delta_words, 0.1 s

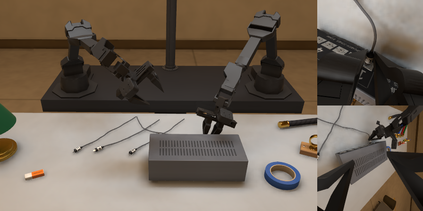R -14 486 913, 69 72 12, 72 -70 5, 66. L 182 687 947, -34 89 -28, 94 34 -7, 12. Camera 1516, 0 50 87, 100 0 0

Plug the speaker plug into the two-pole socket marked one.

L near 1 tipaway 0 close 4
